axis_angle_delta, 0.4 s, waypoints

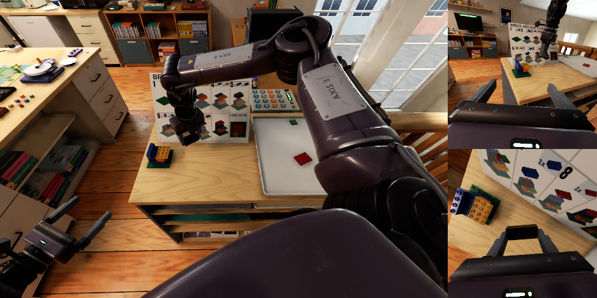R 581 -158 115, 9 0 -100, 9 -100 0, 62. L 461 200 130, 60 -78 -19, -79 -61 0, 110. Base. Head -31 51. Camera 121 -38 616, 54 -32 -78, -51 -86 0

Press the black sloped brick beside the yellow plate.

right position: 2.5 6.6 0.7; rotation: 0.00 0.01 1.00 26.2; gripper: 5.3
left position: 0.0 0.0 0.0
base: 0.0 0.0 0.0
head: 0.1 0.0
